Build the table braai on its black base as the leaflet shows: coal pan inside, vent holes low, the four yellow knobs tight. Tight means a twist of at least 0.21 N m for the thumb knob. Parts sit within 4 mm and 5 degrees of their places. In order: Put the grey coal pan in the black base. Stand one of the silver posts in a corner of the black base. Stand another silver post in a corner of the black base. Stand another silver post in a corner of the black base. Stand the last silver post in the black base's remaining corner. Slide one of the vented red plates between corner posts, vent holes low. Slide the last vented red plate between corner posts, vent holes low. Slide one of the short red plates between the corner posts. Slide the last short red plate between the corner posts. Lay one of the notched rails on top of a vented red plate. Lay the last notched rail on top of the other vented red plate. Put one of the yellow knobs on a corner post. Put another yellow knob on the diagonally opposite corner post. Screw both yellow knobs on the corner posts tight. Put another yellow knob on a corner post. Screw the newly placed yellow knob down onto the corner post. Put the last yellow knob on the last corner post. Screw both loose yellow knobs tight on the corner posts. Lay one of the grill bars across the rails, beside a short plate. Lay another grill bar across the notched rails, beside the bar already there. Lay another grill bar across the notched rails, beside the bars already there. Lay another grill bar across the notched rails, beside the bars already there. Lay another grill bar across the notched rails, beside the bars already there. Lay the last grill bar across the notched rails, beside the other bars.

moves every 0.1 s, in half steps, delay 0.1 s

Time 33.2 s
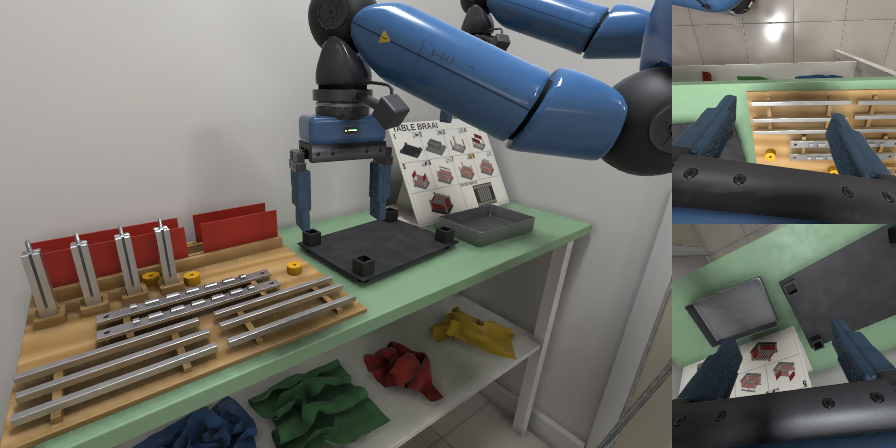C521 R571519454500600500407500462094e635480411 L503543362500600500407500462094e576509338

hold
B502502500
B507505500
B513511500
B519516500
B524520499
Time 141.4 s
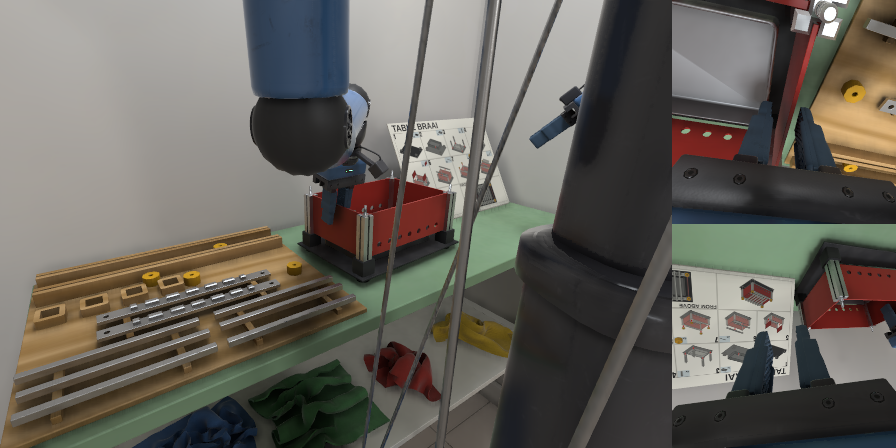C521 R613531459438570534452500412026e605510375 L500567431489598514422500438026e493511344

L494444495498494499500
L486462491498488499500
L482482487498484499500
L477500484498480499500
L469512477497472497500
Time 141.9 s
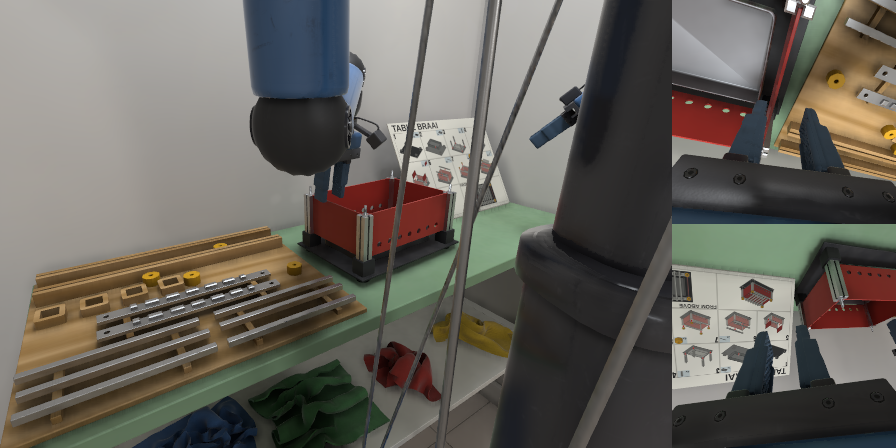C521 R613531459438570534452500412026e605510375 L497555428488599512428500430036e493511343

L464518475497466497500
L462522474497464497500
L461522472497462497500
L462522471498462496500
L463524472498464496500
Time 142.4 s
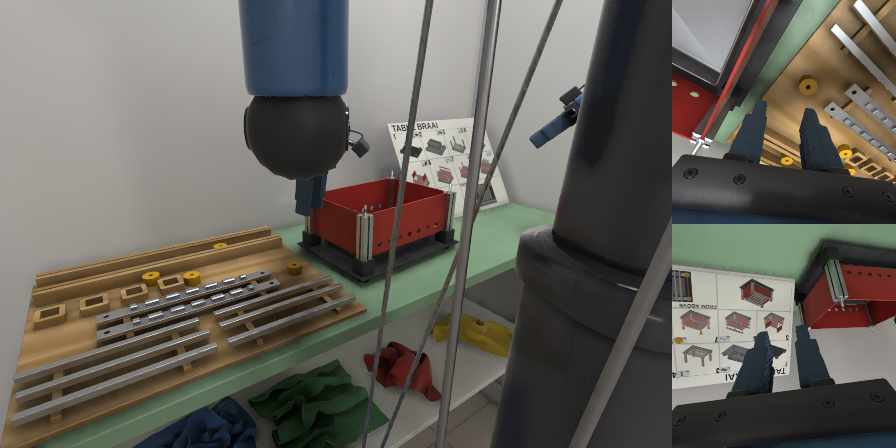C521 R613531459438570534452500412026e605510375 L488559422488599506452500412036e493511339

L462522474498464496500
L462522474498464496500
L463524472500464497500
L462522474500464497500
L462522474500464497500
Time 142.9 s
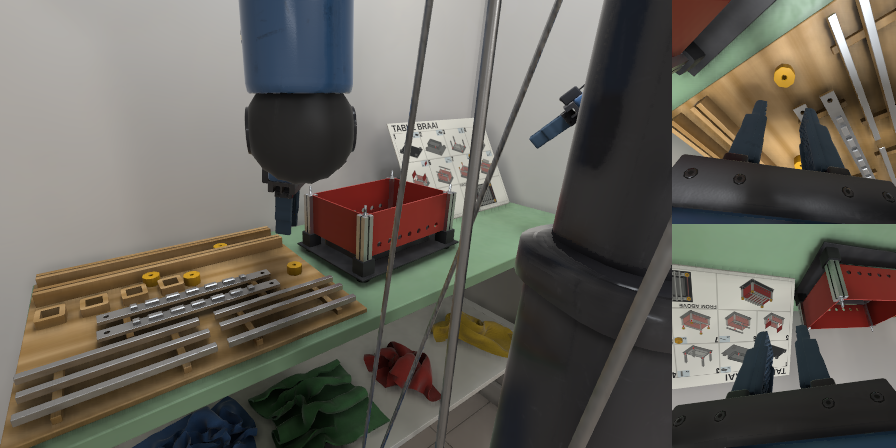C521 R613531459438570534452500412026e605510375 L477567414492600501489500401036e494510334

L462522474500464497500
L462522474500462497500
L464522475501462496500
L464522475501464496500
L462522474501464496500
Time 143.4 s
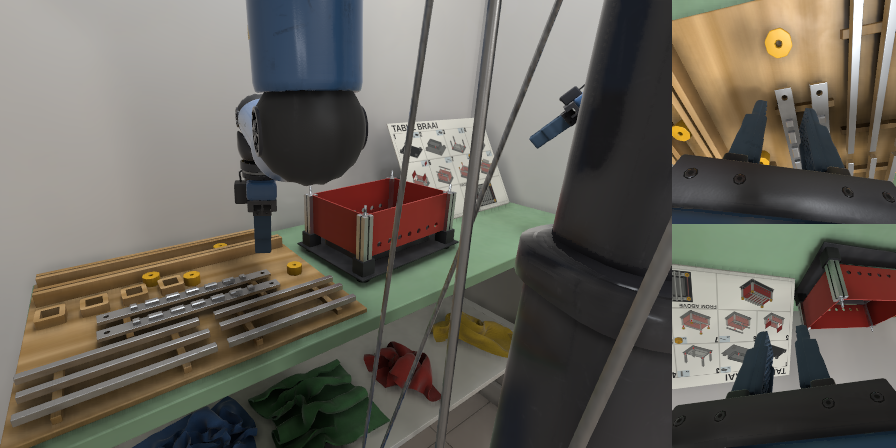C521 R613531459438570534452500412026e605510375 L467572407496600499521500402036e496510332

L462522474501464496500
L465522476501466498500
L470518480501472498500
L477512484501478498500
L488506493500488500500
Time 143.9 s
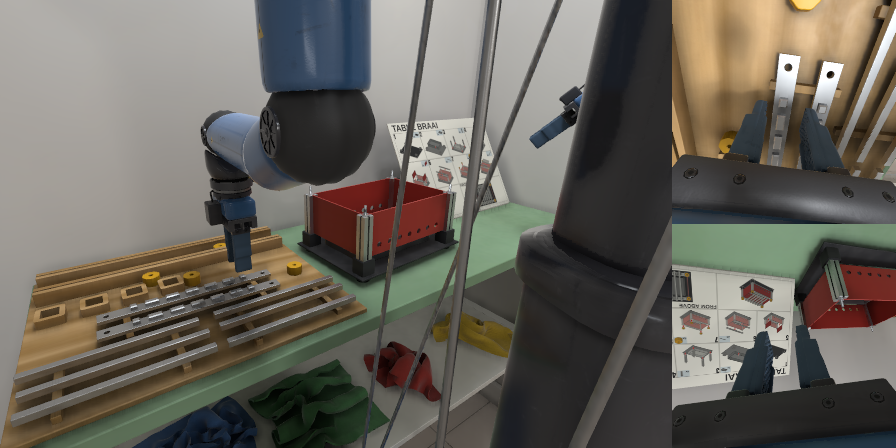C521 R613531459438570534452500412026e605510375 L457578400500600500551500414036e498510332

hold
hold
hold
L479506488
L458516473
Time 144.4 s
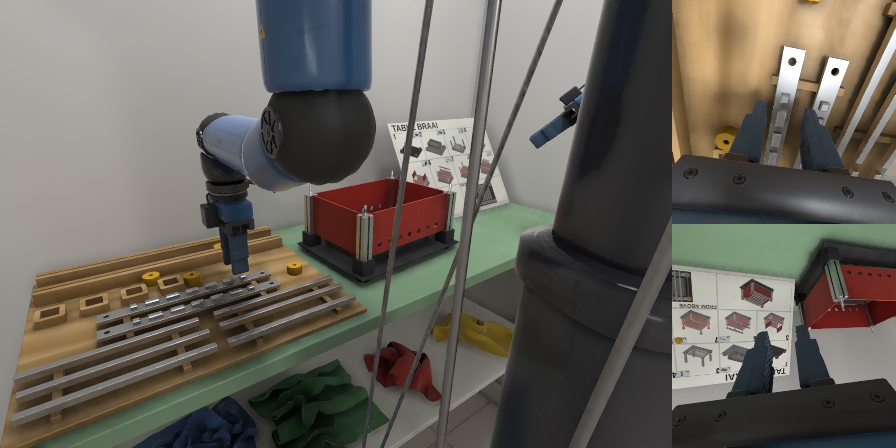C521 R613531459438570534452500412026e605510375 L455579399500600500556500417036e498510333

L448526465502500501500
L447532467
L455528470
L467520478
L477516484
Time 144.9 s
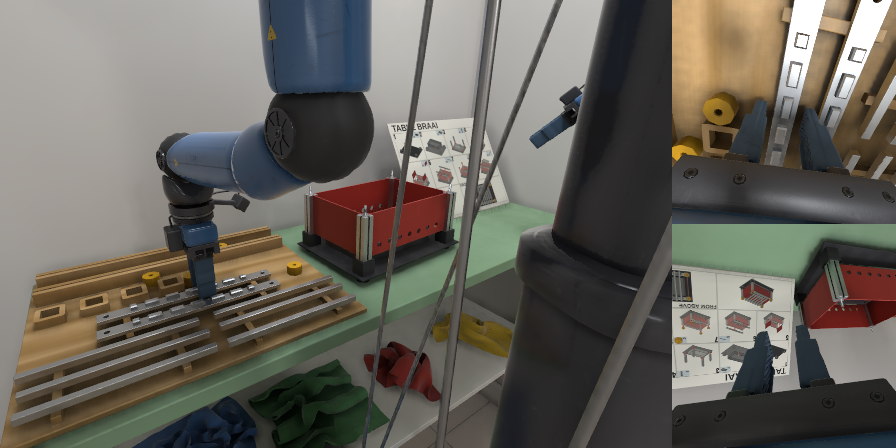C521 R613531459438570534452500412026e605510375 L442586391500600500556500417036e498510336

L482512487
hold
L497500497
hold
L500500500500500500464
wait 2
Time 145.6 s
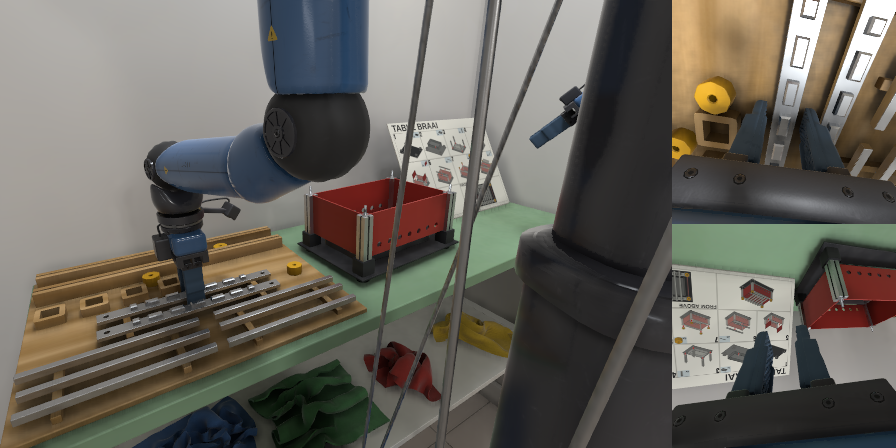C521 R613531459438570534452500412026e605510375 L439589389500600500556500417036e497511337

hold
hold
hold
hold
hold
L502484501
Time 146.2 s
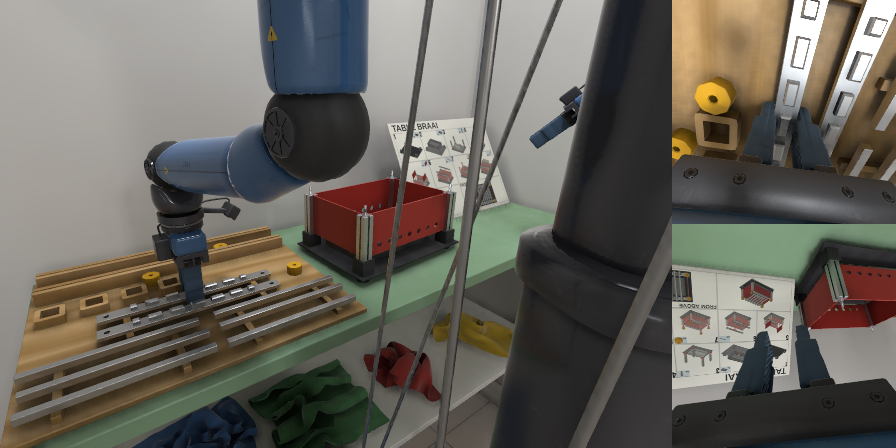C521 R613531459438570534452500412026e605510375 L439589389500600500556500417022e497511337

L503460503
L508442509
L521436522
L536440538
L549446551498498499500
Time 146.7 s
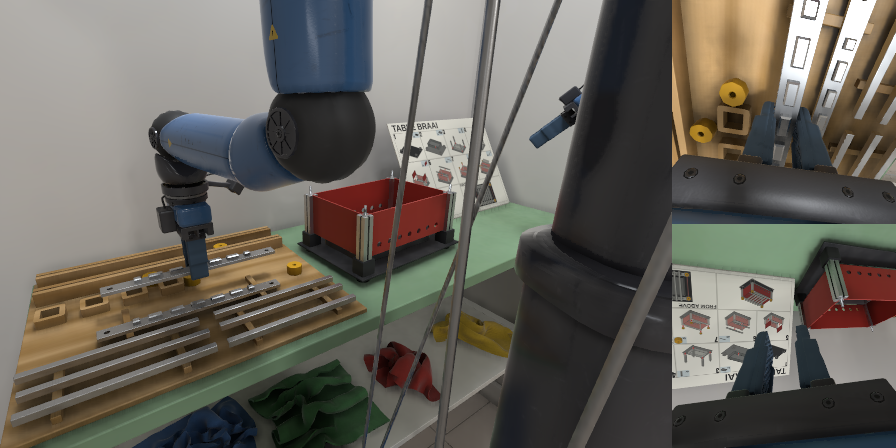C521 R613531459438570534452500412026e605510375 L442576392499600500556501417022e499510335

L557448560
L558446564
L560448565501498498500
L562450567
L564454566
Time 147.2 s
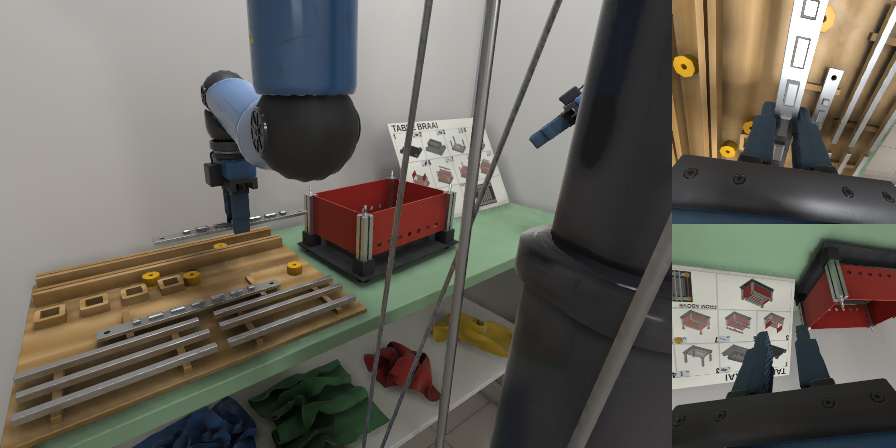C521 R613531459438571534452500412026e605510375 L458562409499600500557500418022e495511337

L565460569500498500500
L565466572
L568472575501498498500
L568476572501498498500
L566478571501498498500
